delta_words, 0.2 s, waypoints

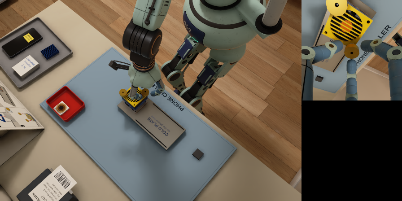R -22 773 432, 0 100 0, 68 0 73, 33, tips 0 -24 147, 21 13 146, -21 12 146. Base. Camera 888, -1 89 46, 100 1 0

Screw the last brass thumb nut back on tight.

R right 0 ccw 3 open 1t500499500i500500500m500500500 B500500500
